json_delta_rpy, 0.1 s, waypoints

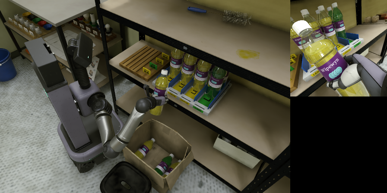R 350 -345 668, 45 75 -49, 77 -60 -21, 59, tips 11 7 105, 17 78 106, 3 78 106, -11 79 102. Base. Camera -167 -947 1521, 39 55 -74, 82 -58 0

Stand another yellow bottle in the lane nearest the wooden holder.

{"arm": {"position": {"x": 62.9, "y": 67.7, "z": 80.8}, "rotation": {"roll": 12.5, "pitch": -16.9, "yaw": 1.7}, "grip": 0.55, "thumb": {"thumb_x": 3.5, "thumb_y": 27.1, "thumb_z": -4.0}, "index": {"index_x": 0.6, "index_y": -12.7, "index_z": 1.1}, "middle": {"middle_x": 0.9, "middle_y": -9.3, "middle_z": -1.1}, "ring": {"ring_x": 1.0, "ring_y": -6.0, "ring_z": 0.0}}, "base": {"forward": 0.2, "left": 0.4, "turn_left": -0.1}}
